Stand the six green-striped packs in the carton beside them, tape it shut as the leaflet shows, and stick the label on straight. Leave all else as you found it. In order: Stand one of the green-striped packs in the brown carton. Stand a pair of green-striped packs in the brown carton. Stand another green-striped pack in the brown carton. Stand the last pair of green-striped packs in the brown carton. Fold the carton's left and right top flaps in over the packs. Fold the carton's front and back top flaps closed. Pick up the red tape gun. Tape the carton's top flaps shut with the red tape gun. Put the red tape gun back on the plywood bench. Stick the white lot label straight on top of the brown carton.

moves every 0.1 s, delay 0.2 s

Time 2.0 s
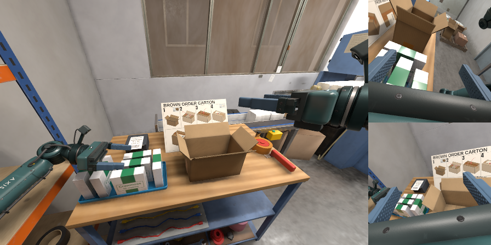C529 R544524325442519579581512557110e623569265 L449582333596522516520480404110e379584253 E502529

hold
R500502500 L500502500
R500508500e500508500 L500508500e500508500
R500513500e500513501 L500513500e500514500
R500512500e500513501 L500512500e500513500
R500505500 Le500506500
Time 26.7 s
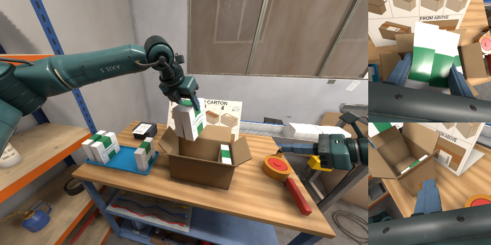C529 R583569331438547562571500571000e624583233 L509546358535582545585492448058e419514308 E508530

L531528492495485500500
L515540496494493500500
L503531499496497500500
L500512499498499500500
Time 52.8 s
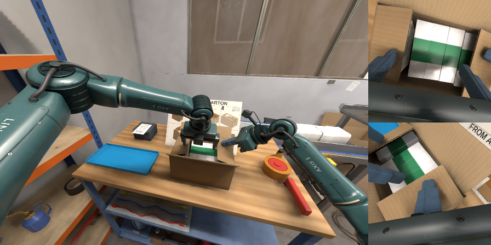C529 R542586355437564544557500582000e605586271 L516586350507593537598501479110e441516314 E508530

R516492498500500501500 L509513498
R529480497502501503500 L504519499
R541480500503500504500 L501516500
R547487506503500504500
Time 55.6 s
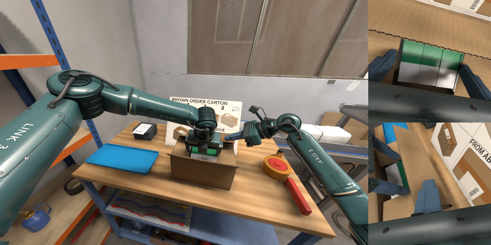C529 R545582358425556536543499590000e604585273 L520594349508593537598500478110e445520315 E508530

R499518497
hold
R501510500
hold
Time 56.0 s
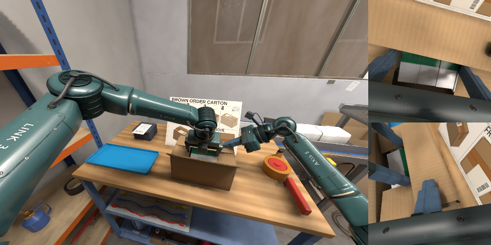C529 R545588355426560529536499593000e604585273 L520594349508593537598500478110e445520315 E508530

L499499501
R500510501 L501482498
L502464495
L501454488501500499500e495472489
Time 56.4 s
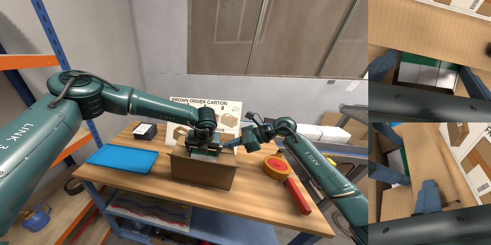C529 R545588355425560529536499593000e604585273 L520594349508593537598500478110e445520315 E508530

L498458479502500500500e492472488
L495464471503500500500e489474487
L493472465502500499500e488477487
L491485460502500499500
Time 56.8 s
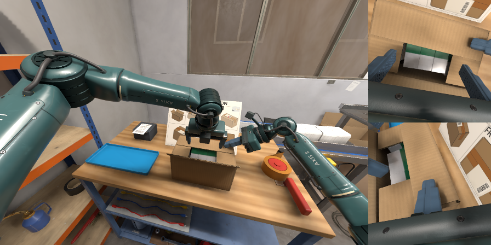C529 R545588356425560529536499593000e604585273 L520577343508592538598501478110e443510312 E508530

L491496456502500500500
L491506457502500500500
L492512462
L496525481501500500500
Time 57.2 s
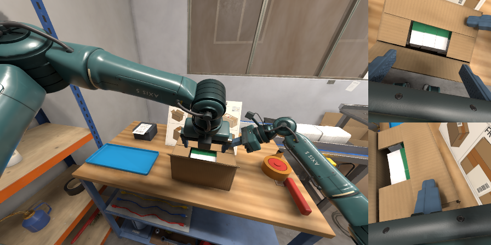C529 R545588356425560529536499593000e604585273 L516570327509590542598500478110e438502307 E508530

L501534503501500500500
L505525522502500500500
L507508531503500499500e503507504
L506496530504500499500e501501501
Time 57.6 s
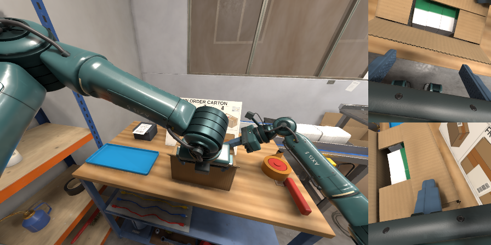C529 R545588356425560529536499593000e604585273 L514579318509589544598501478110e440503307 E508530

Re496503500 L505493526505500499500e501499500
L505495525506499499500
L506498526507499498500
L506502526507499498500
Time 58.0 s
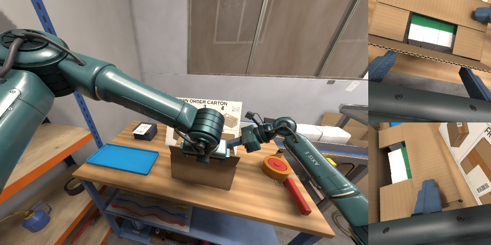C529 R545588356425560529536499593000e603585274 L517580329511587549597501478110e441505309 E508530

L505507525506499498500
L504511522506499499500
L504513521506499499500
L503514518505499499500
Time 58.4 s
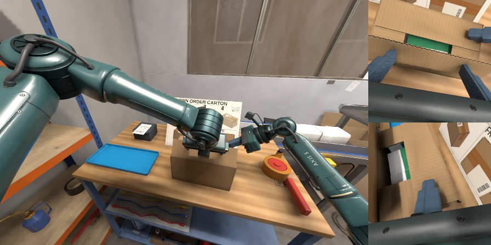C529 R545588356425560529536499593000e603586274 L519580338513582556597500478110e442506310 E508530

L502513515504499499500
L501513512
L501514511
L501513509501498501500e508505502
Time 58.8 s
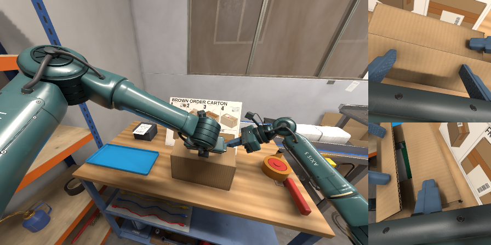C529 R545588356425560529536499593000e603586274 L520584344515577562597500477110e444510312 E508530

L501512507e507503501
L501511506
L500510504
L500508503
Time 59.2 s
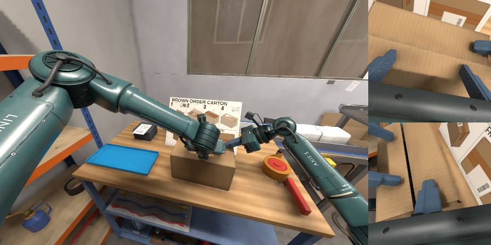C529 R545588356425560529536499593000e603586274 L521588346514576563597500478110e446512312 E508530

hold
hold
R505498502 L499496500
R509484502498502498500 L499486497
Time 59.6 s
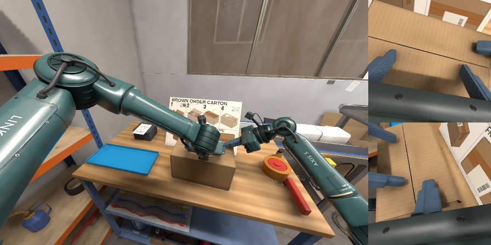C529 R545588356425560529536499593000e603586274 L521589347514576563598501478110e447512313 E508530

R514470500499504499500 L498476493499500500500
R518463494500507500500 L498471490
R526463488501510502500 L498467488499500500500e492480489
R533466483502513503500 L500466489499499500460e496480488
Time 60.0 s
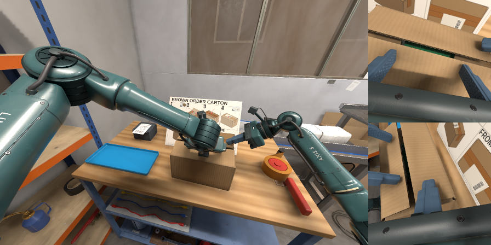C529 R548582355427561530538500592000e605582274 L520583345514577563598500478110e444509311 E508530

R539475478503515504500 L514472507503495500460e515488493
R542483475504516505500 L528481527507490500460e537499498
R543489473504515505500 L534490537508485499463e550507499
R544489473504515505500 L530494537507481498500
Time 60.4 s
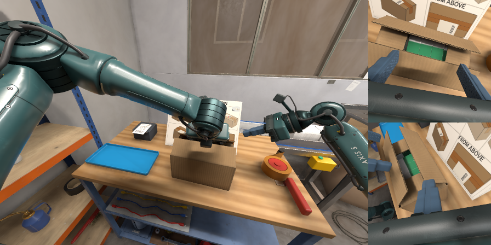C529 R561567348431558545554499584000e615579265 L522570343512576564598500481097e445502307 E508530

R543488472504516505500e517500447 L520503531503477499500
R540489474503515505500e512499451 L511510523500476500500
R525494484502509503500 L505510512500484500500
R509498495 L501504504500494500500
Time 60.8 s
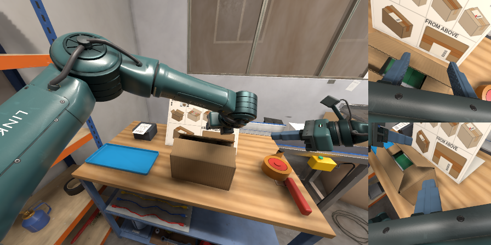C529 R579562337440550563572499569000e625579243 L534568358495570571600500507061e465507306 E508530

hold
hold
hold
hold
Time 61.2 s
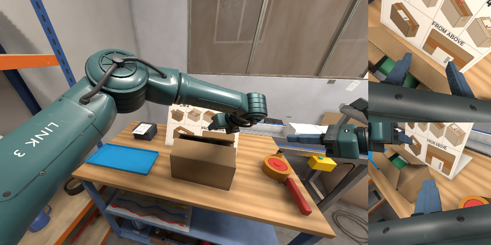C529 R586560332444547569578500563000e626579235 L535570361485571569598500521060e473511306 E508530

R500501500
R501501500
hold
hold
hold
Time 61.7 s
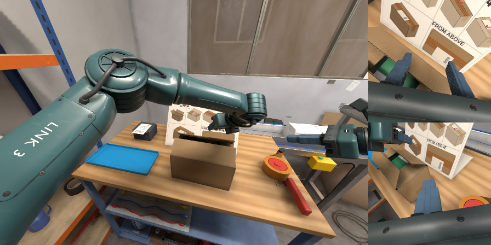C529 R586560333444547568577500563000e626579235 L535570361485571569598500521060e472511306 E508530

R499500500
R496498500501499501500
R491494500504496502500e500499500
R486489499507494503500e501498499
R481484499509492504500e502497499
R476480498512490506500e501497501
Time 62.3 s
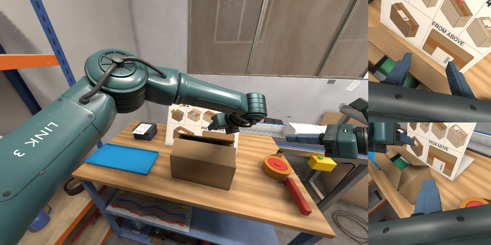C529 R584559333442545568576499565000e626579235 L535570361485571569598500521060e472511306 E508530

R473474497514489508500e501497501
R471470495516488510500e502497500
R472464494518489512500e502496500
R475461494519492513500e502496500
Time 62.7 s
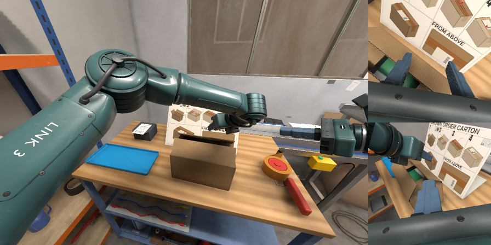C529 R575551332430529566567494574000e627578235 L535570361485571569598500521060e472511306 E508530

R479459494519494515500e502496500
R485459496518497517500e502496500
R493461500516502519500e502495499
R500465504513506519500e502495499
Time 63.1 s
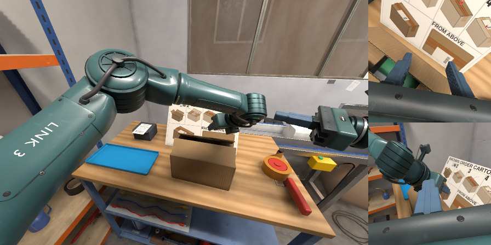C529 R564535329420498560559484579000e628576235 L535570361485571569598500521060e472511306 E508530

R507472510509510518500e502495500
R513481516504514517500e502495500
R517492520499517514500e503494499
R520505524493519511500
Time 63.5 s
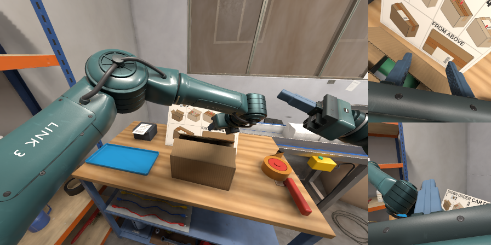C529 R564521331430466562569486571000e629573235 L535570361485571569598500521060e472511306 E508530

R520519526488519507500e503493499 L500500500
R519531525484519503500e502494499
R515544521479517499500e502495499
R512553516476515495500e502494499
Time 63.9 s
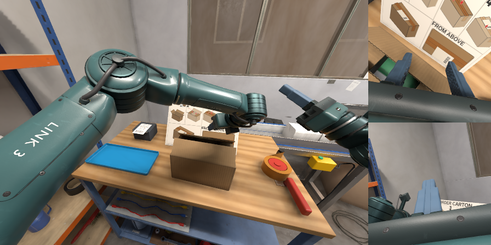C529 R572522341454463581586504550000e630570235 L535570361485571569598500521060e472511306 E508530

R508558509475511492500e502493498
R505560502474508490500e502493498
R501560495473505489500e502494500
R499556489475501489500e502494499
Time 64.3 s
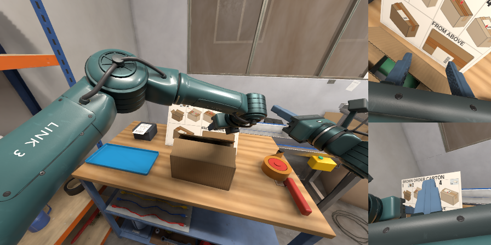C529 R577543348472494596595511528000e631568234 L535570361485571569598500521060e472511306 E508530

R497552485477499489500e502495499
R496546482479497490500e501496499
R495537482482496492500e501497500
R496530483485496494500e501497499
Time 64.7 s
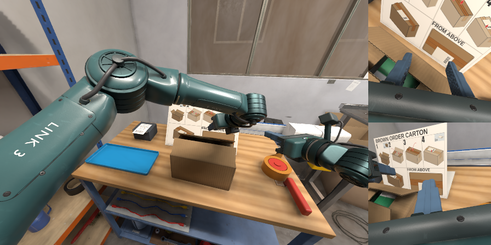C529 R577567344478533592597505522000e632566234 L535570361485571569598500521060e472511306 E508530

R497522486488497495500e501498500
R498514490492498496500e501499500
R499507495
R500503499499499500500
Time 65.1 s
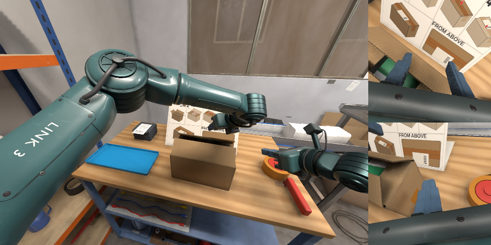C529 R575580336477554581596501527000e632565233 L535570361485571569598500521060e472511306 E508530

hold
hold
hold
hold
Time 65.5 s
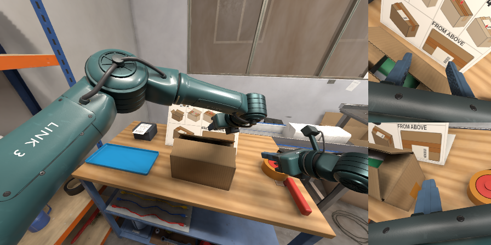C529 R575582335477557579596500528000e632564233 L535570361485571569598500521060e472511306 E508530

hold
R499499500
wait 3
B500499497
B500495486
B499488470
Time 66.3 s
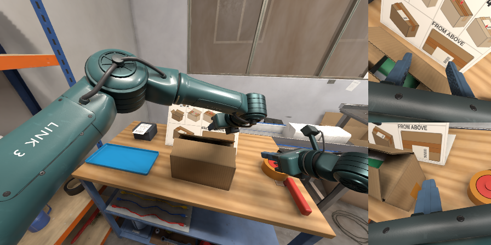C529 R574582335477557579596500528000e632565234 L535570361485571569598500521060e472511306 E508530

B499481455
R502500499500500500500 B498476442
B498472433
B498471429
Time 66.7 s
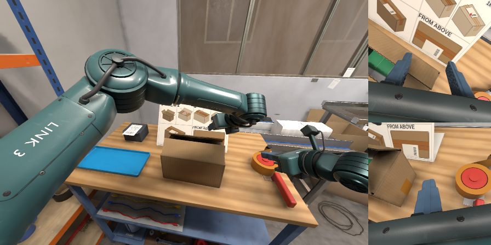C529 R574582335477557579596500528000e632565233 L535570361485571569598500521060e473511306 E508530

B498471429
B498473434
B498477443
B498482456
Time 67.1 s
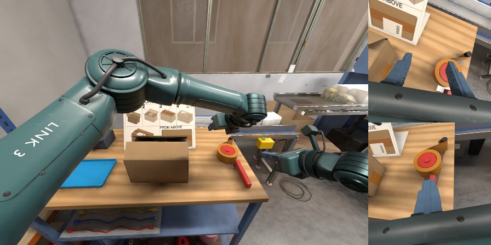C529 R574582335477557579596500528000e632564233 L535570361485571569598501521060e472511306 E508530

B499489472
B500495488
R499500501
hold
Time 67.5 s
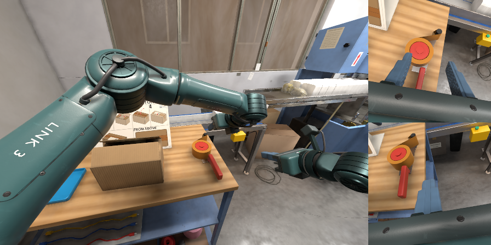C529 R574582335477557579596500528000e632564234 L535570361485571569598501521060e472511306 E508530

hold
hold
L498521503499500500500
L496542506498501500500
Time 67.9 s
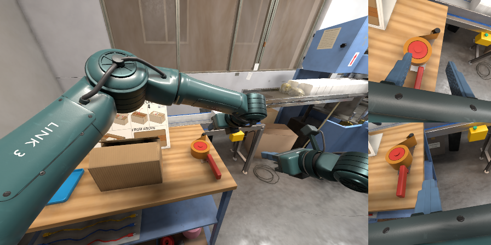C529 R574582335477557579596500528000e632565234 L535570361485571569598500521060e472511306 E508530

L496553507498501499500
L496552507498501499500
L496551506498501499500e500534511
L496551507497500500500e499536509
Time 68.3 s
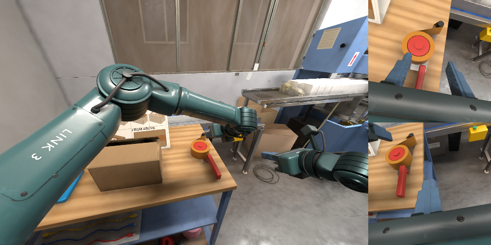C529 R574582335477557579596500528000e632565233 L534584363486572568598500520060e473518309 E508530

L496549507497500500500e501534506
L497545506498501499485e501533505
L498540504e500532504
L498534504499500500500e500530502
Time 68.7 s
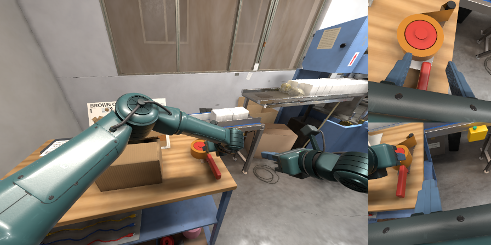C529 R574582335477557579596500528000e632565234 L532605366486575565598501520060e473532312 E508530

L500528503499500500500e500529500
L500523503499500500500
L499512502
hold
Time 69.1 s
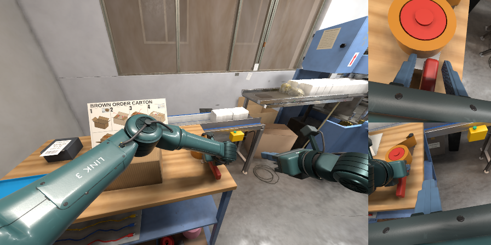C529 R574582335477557579596500528000e632565234 L532620367487576564598500519045e473546313 E508530

L500500500
L500500500500500500460
L500500500500500500460
L500500500500500500461
